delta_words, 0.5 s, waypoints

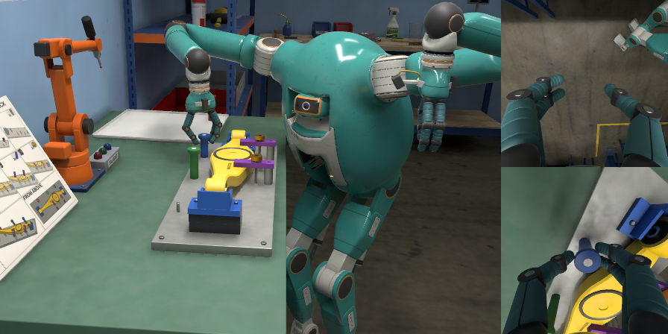R -132 453 1478, 6 100 2, 90 -6 44, 31, tips 0 -24 145, 12 23 146, -12 24 146. L 369 297 1008, -1 100 1, 14 -1 99, 59, tips 0 39 145, 12 -38 147, -12 -38 147. Base. Camera 1330, 1 34 94, 100 -3 0

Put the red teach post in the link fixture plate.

R left 22 up 71 away 42 cw 5 open 15t500492501i500508500m500506500 L right 0 open 1t500501500i500499500m500500500
